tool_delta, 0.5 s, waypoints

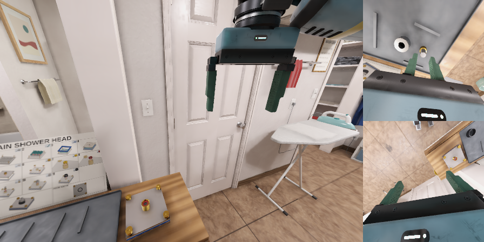R 117 58 235, 0 100 0, -100 0 3, 110. L -770 463 161, 0 100 -1, -87 -1 -50, 30. Base. Camera 545, 0 36 93, 100 0 0

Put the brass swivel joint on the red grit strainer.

R500500500 L500499526499500501500 B500500500
